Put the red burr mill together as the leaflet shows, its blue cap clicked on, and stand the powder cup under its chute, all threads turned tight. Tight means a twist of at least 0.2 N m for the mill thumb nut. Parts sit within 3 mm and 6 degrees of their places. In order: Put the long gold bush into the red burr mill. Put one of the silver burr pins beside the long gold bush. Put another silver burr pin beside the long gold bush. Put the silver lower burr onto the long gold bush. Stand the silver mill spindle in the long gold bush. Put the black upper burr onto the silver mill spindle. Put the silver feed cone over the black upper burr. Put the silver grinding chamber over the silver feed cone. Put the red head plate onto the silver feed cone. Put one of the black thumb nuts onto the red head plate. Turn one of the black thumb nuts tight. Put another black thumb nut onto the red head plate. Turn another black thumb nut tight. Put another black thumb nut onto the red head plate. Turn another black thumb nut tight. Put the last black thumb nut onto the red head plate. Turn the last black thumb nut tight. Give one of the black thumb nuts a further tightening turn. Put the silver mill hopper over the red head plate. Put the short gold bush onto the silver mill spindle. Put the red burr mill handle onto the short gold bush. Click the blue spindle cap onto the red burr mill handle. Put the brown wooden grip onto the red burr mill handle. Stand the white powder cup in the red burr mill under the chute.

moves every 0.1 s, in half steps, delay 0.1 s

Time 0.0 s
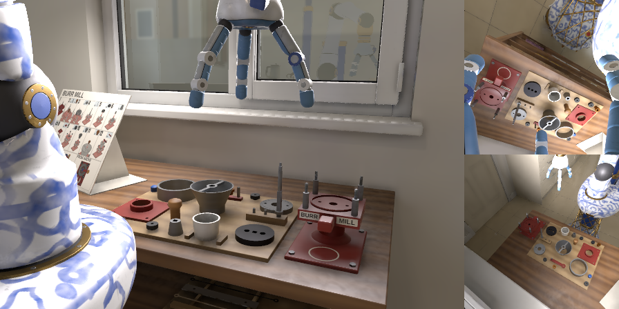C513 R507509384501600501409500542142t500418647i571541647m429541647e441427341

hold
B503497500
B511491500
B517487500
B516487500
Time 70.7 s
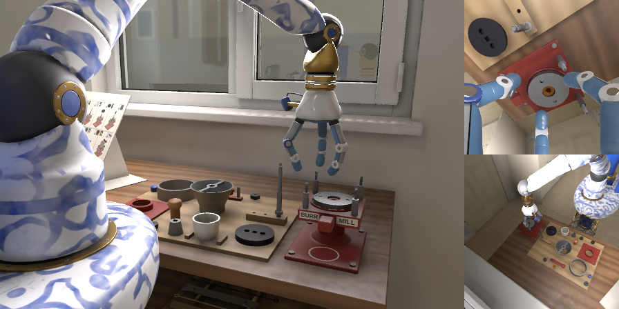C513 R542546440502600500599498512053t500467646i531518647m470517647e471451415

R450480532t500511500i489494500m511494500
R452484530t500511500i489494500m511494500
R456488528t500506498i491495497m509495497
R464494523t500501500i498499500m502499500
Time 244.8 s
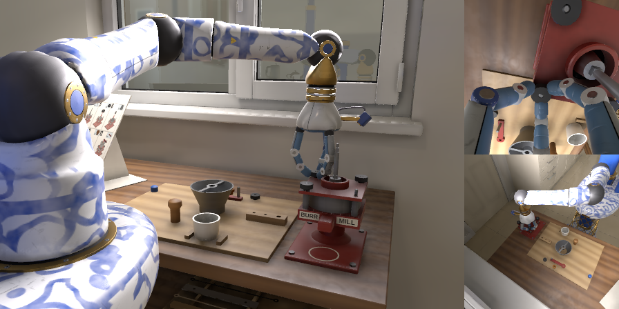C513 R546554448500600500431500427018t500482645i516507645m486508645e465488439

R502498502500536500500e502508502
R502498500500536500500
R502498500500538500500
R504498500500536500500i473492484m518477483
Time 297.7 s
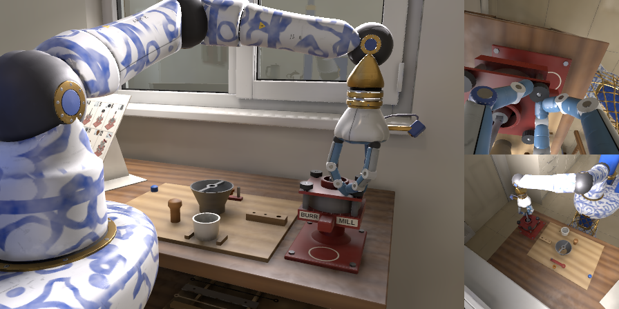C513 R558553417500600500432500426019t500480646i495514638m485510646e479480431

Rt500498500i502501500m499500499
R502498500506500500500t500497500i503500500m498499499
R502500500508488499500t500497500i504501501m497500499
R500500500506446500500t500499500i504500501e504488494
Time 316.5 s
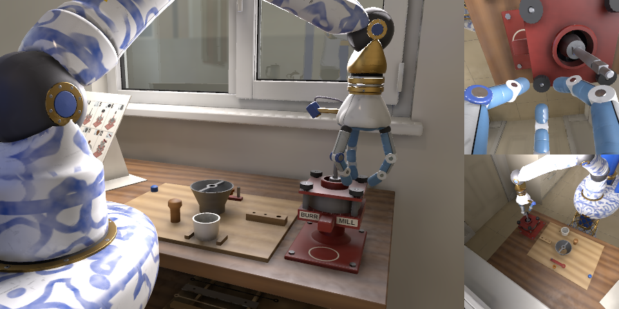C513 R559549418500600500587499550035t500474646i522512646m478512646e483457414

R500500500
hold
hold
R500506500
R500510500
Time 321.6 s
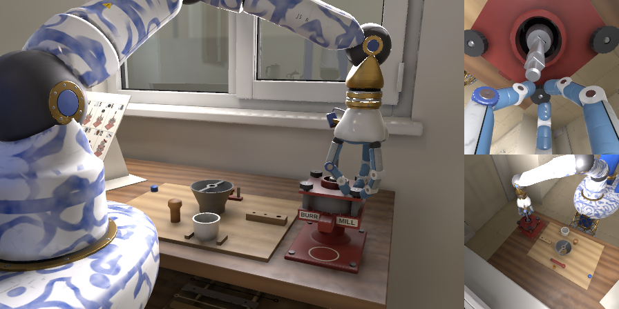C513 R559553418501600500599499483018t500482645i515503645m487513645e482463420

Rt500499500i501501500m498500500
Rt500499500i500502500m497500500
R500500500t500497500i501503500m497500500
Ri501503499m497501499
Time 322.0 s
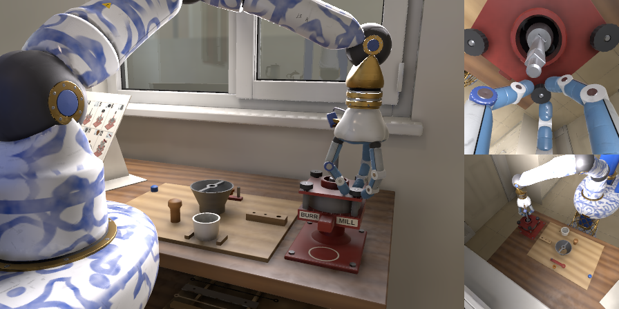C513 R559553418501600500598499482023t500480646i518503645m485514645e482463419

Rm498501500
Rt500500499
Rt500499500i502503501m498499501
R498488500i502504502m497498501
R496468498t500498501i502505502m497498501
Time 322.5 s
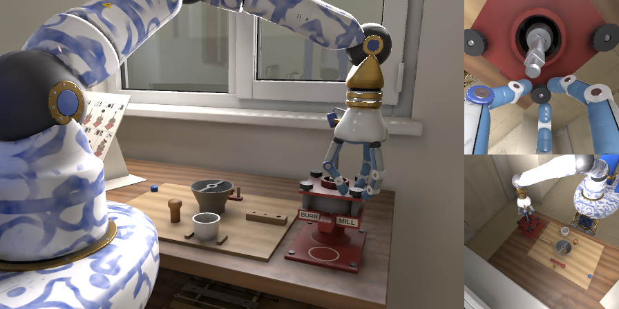C513 R559553418501600500598499482028t500478645i520507645m482515646e482463419

R480450498t500498501m497499501
R456440496500498500500t500498501i502503501m497500501
R429446496500496500500t500493501i506505501m493503501
R412460499500496500500t500488500i511507500m489505500e419450486
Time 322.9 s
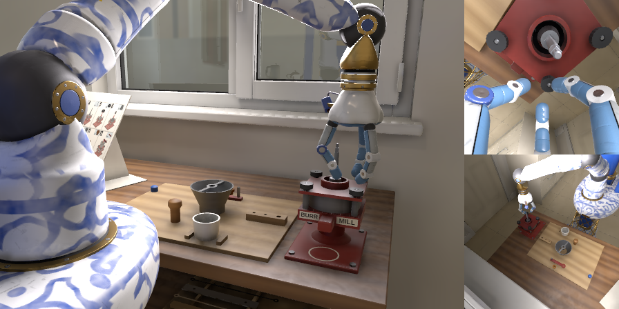C513 R552543417501600501599499483033t500475646i521512646m479513647e472453416

R400476506498494502500t500483500i514509500m486508500
R395488516498492502500t500482500i516509500m484509500
R398498526498492502500t500482500i516510500m483510500
R400506534498492502500t500482500i517510500m483510500e423478486
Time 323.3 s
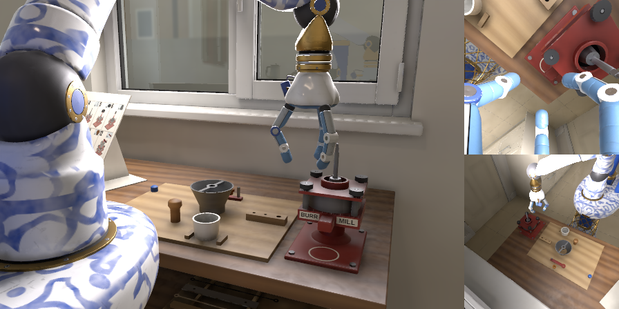C513 R528539420501600501599499489076t500453647i539523647m461523647e453444412

R405514544498492502500t500483500i516509500m484509500e429490492
R410518553500492502500e437496495
R419522561500492502500e446504502
R425526568500492502500
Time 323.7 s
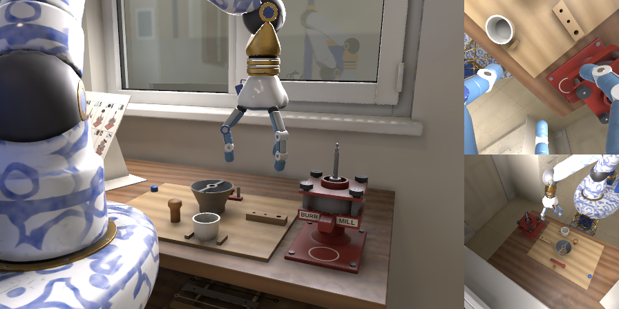C513 R511542430501600501600499494109t500437647i554531647m446531647e439443410

R434530573500492502500
R442532579500492502500
R451536584500492500500
R457538588502492500500e479540538
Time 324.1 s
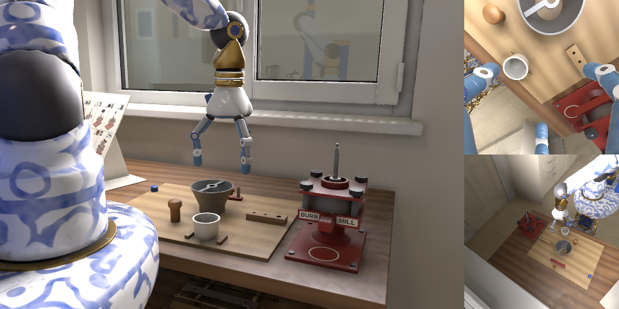C513 R497548446500600500600500500111t500436647i555531647m445532647e432448416

R467540585502492502500e487544541
R474542580e495548543
R485542565502498500500
R493538543
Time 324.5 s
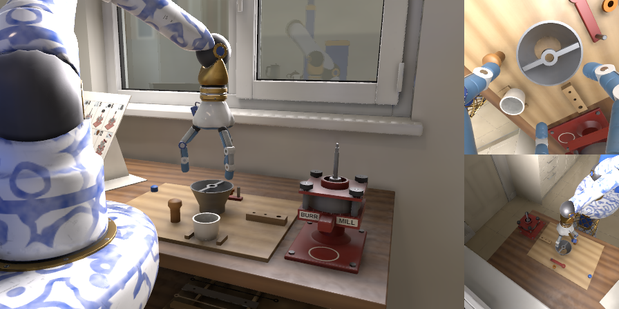C513 R490557464500600500600500504111t500436647i555531647m445532647e430459425

R498524520
R501510508
hold
hold
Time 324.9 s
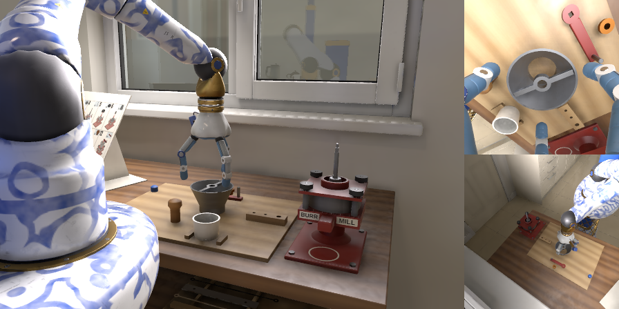C513 R489562468500600501600500504111t500436647i555531647m445532647e430461427

R500502500
R500512500
R502524500
R502536500
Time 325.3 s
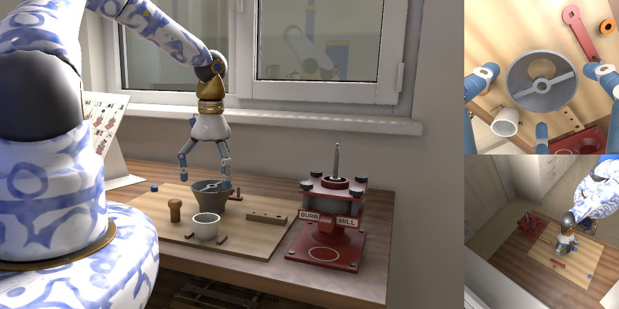C513 R490564468500600501600500504111t500436647i555531647m445532647e431462428

R500544500t500505500i498499500m501499500
R500546500t500510500i493496500m506497500
R500546500t500513500i490495500m509495500
R500540500t500509500i490495500m509495500
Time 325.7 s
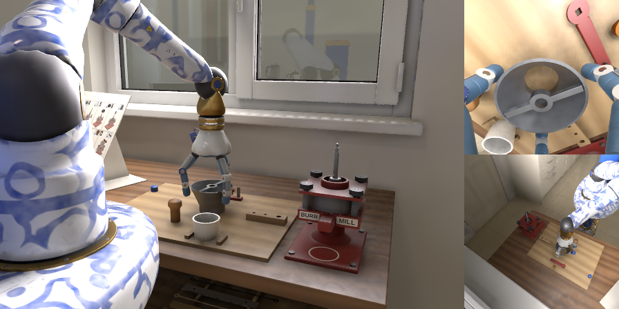C513 R490574469500600500600500504097t500445647i550528647m450529647e433467431

R500532500i496498500m508495500e503520512
R500524500t500502500i496498500m503498500e501516510
R500516500t500498500i500499500m500500499e502510506
Ri493496499m506497499e502504502
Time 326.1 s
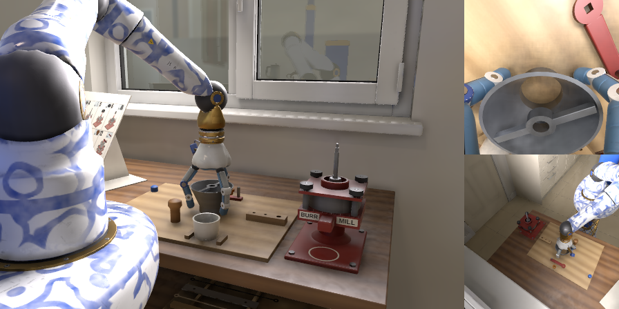C513 R490580469500600501600500504086t500450647i544526647m456526647e433470433

R500502498t500501500i498499500m502499500
Rt500504500i496498500m504498500
Rt500511499i491495499m509494499
Rt500503500i496497500m504497500
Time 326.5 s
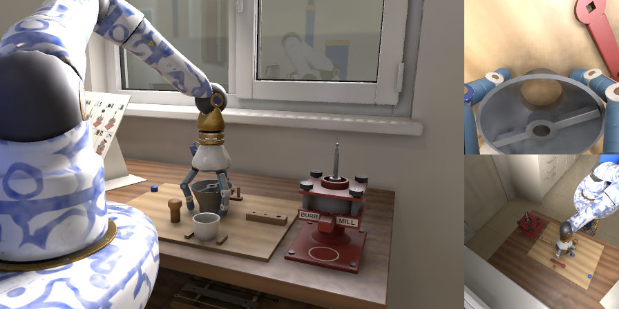C513 R490580469500600501600499504076t500453647i539523647m461523646e433470433

Rt500506500i493496500m507496500
Rt500509500i499499500m505497500
Rt500512500i501500500m500501500
Rt500506500i498499500m501499500
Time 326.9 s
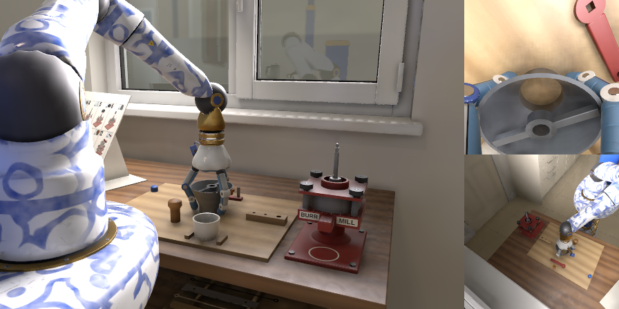C513 R489580469500600501600500504063t500463647i536521646m465521646e433470433

Rt500503499i489494498m509495498
R502500500i487493497m512492497
Rt500506498i486493497m514492497
Rt500509498
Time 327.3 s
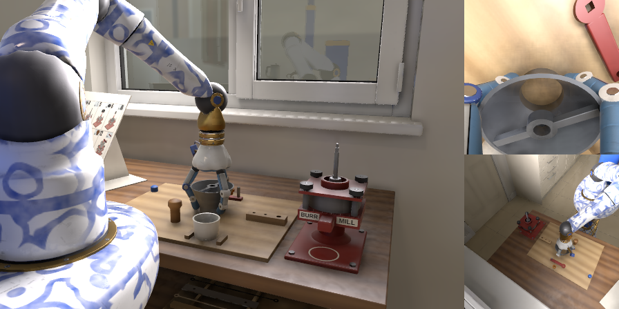C513 R490580469501600501600499504058t500462646i532518646m468518646e433470433

Rt500510497i487494497m513494497
Rt500510498i486494497m514493497
R500498500t500511497i484493496m516493496
R508482495t500512497m517492495
R517460491500504502500i482492495m518491495
R534440479500512502500t500513497i481491495m519491495
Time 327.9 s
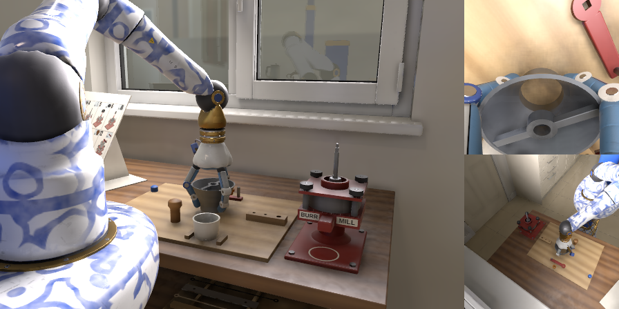C513 R492575467500600501600500502057t500463646i531518645m469518646e434468432

R552428470500522500500t500514496i480491494m520490494
R563424465500536500500e517474485
R567422463500548500500
R567424463498556500500
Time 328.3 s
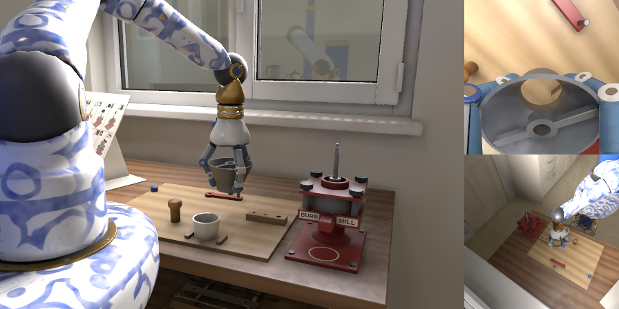C513 R504560460500600502598500478056t500463646i531517646m469517646e438461428

R569424462498558500500
R571428460498558500500
R573432460500556500500
R575432458500558500500e540500501
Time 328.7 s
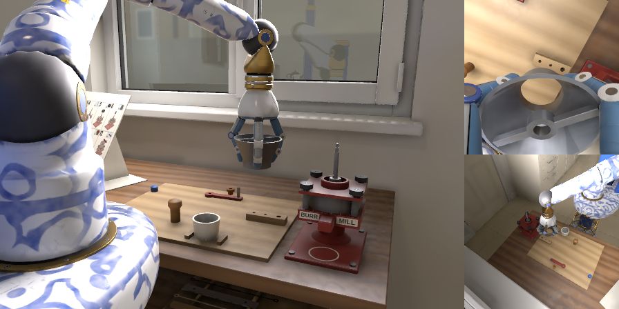C513 R519544452500600501579501439056t500463646i531517646m469517646e446458426

R575434458500558500500
R575438458498556500500
R579440456498556500500
R583450453500554500500
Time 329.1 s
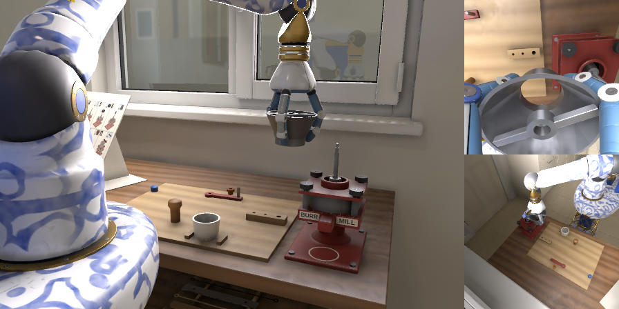C513 R536531442500600500546500411056t500463646i531517646m469517646e457459426

R583462453500546500500e570516496
R571488460500532500500
R554518470500518498500
R531550484500508498500
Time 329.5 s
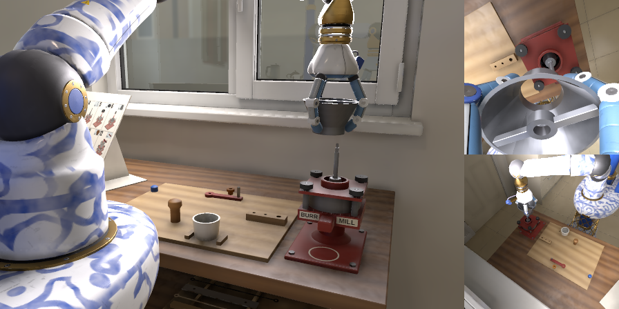C513 R551528433500600500521500402056t500463646i531517646m469517646e470463425

R511572493
R502568498
R500550498
R498526500
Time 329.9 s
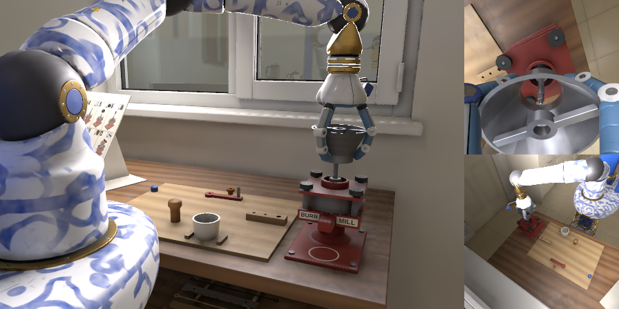C513 R553542433500600500521500402056t500463646i531517646m469517646e472468428

hold
Ri479492494m520492494
hold
hold
R500502500
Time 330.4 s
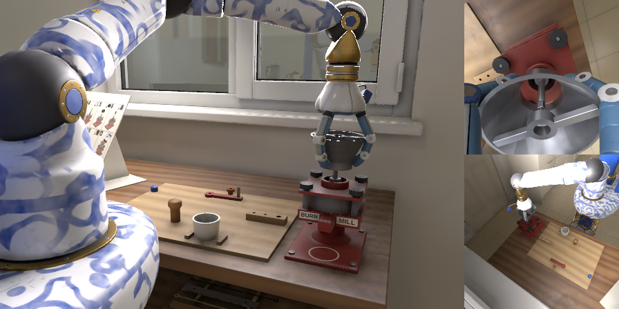C513 R553543433501600500521500402056t500463646i531518646m469518646e472468428

R500506498498500500500e499514508
R500508498e499514508
R500508500e500508504
R500508500e500504502
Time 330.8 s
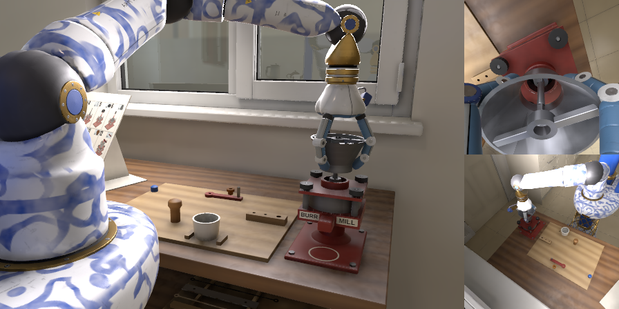C513 R553545433501600499521499402056t500463646i531518646m469518646e472470429

R500510500e500504502
R500510500e500504502
R500508500e500504502
R500508500e500502500
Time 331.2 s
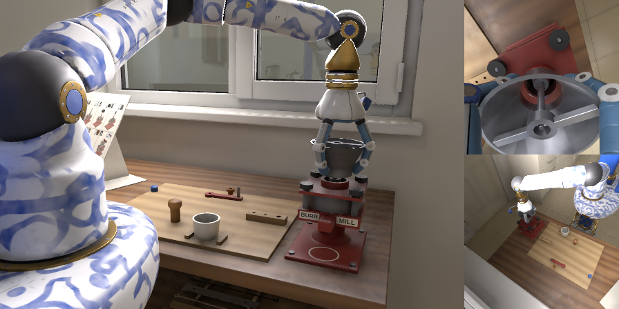C513 R553547433500600499521499402056t500463646i531518646m469518646e472471430

R500508500e500502500
R500508500e500502502
R500508500
R500508500
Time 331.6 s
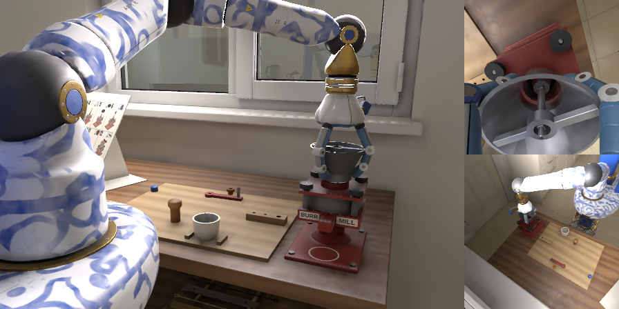C513 R553549433501600499521499402056t500463646i531518646m469518646e473472430

R500508498
R500508500
R500508500
R500508500
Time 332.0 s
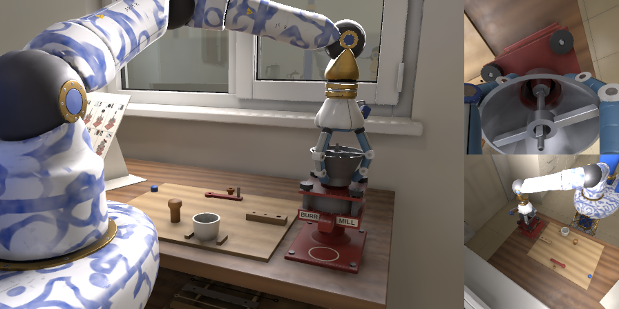C513 R553551433500600499521499402056t500463646i531518646m469518646e473472430

R500508500
hold
Rt500511497i484494496m516494496
Rt500504499i495498499m505498499
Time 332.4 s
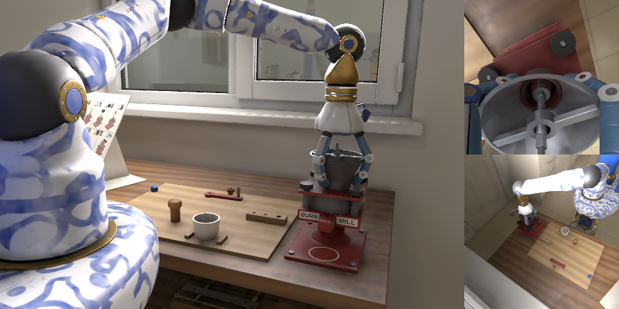C513 R553552433501600499521499402059t500462646i532518646m467518646e473473430

Rt500499500i501500500m499500500
Rt500499500i501501500m499501500
Rt500498500i501501500m499501500
Rt500498500i501501500m499501500
Rt500495500i504503500m496502500
Rt500495500i506503500m495503500
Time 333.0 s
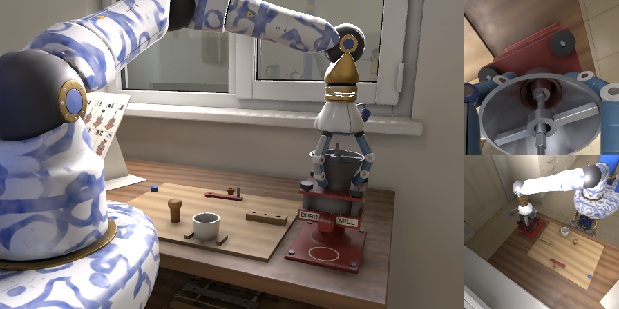C513 R553552433501600499521499402064t500458646i534519646m465519646e473473430

Rt500495501i504503501m496503501
R500498500i503502501m497502501
R500496500t500496501i505503501m495503501
R500494500t500498500i503502500m497502500
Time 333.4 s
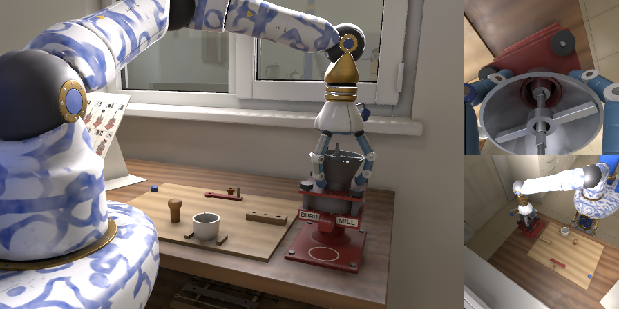C513 R553552433501600499521499402076t500453647i539523647m461523647e473473430

R500490500t500493500i507504500m493504500
R500486500t500489500i510506500m490506500
R500484500t500485500i513508500m487508500
R498482500t500486499m490506500
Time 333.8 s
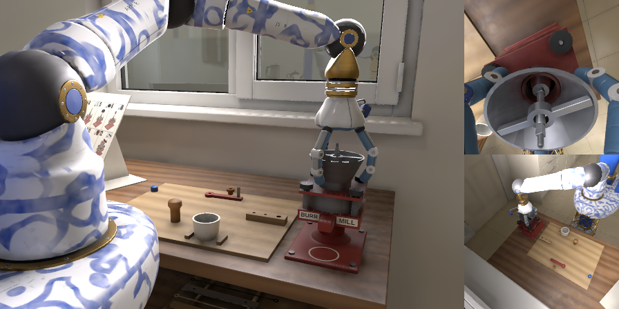C513 R553549433501600499521499402099t500442647i549529647m451528647e473471430

R498478500t500493500
R500476498t500498500
R500474500
R500470500i501500500
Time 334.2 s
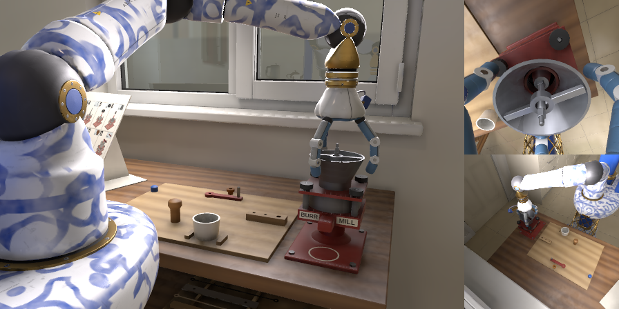C513 R553544433501600499521499402111t500436647i555532647m445532647e472469429

R500466500
R500462500
R498460502
R491462509t500503500i498499500m502499500e490492499
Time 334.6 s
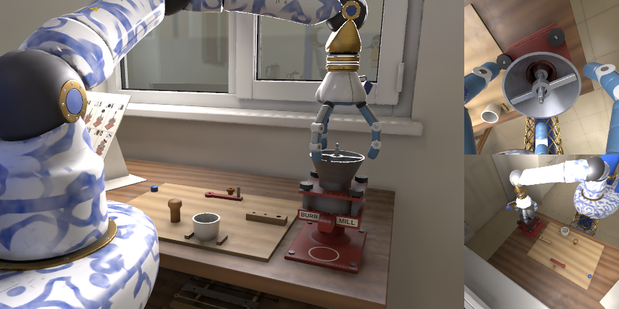C513 R552536433501600499521499402112t500436647i555532647m445532647e471466427

R474474532500494500500t500509500i493496500m507496500
R456488556498484500500t500512500i490494500m510494500
R445504569500466500500i490494500m510494500
R440516575500448500500t500506500i490494500m510494500
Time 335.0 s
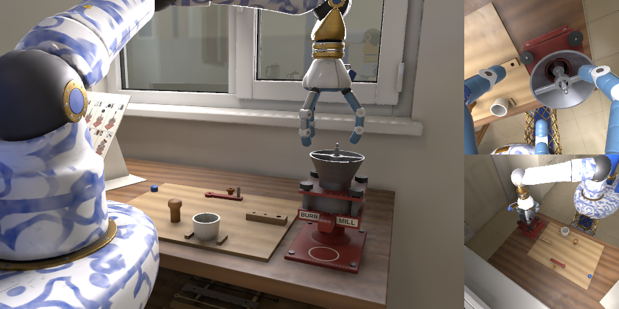C513 R544533443501600499533499406091t500447647i547527647m454527647e464464428

R436526579500436500500t500503500i490494500m510494500
R436530579502432500500t500504500i490494500m510494500e459506511
R436534577502430502500t500506500i489494500m510494500
R438536575500430502500t500510500i489494500m511494500
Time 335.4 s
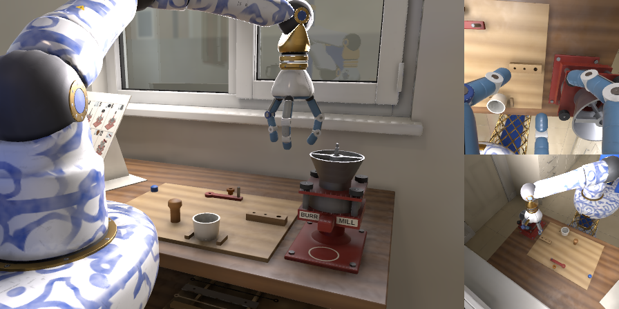C513 R531540460501600500574499433070t500452647i535520647m465520647e455465431

R438540575500428502500t500512500i489494500m511494500
R440544573502430500500t500512500i489494500m511494500
R440546575502430500500t500513500i495497500m505497500e479522514
R442546573502430502500t500513500i495497500m505497500e485528517
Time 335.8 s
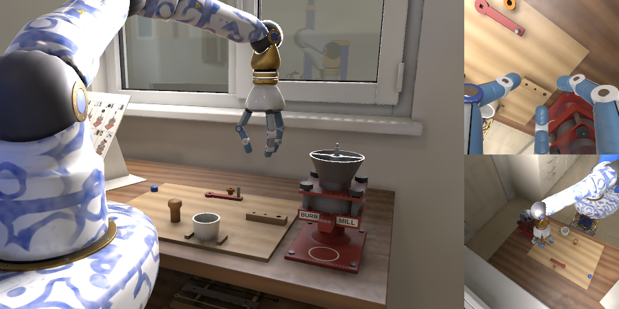C513 R516550479501600500599499487041t500468647i523514647m477513647e450469433

R441550571500430502500t500504499i495497499m505497499
R443554569500434502500t500507497i488493496m512493496
R449556564502448500500t500502499i498499499m502499499
R456556556502464500500t500507499i495497498m505497498
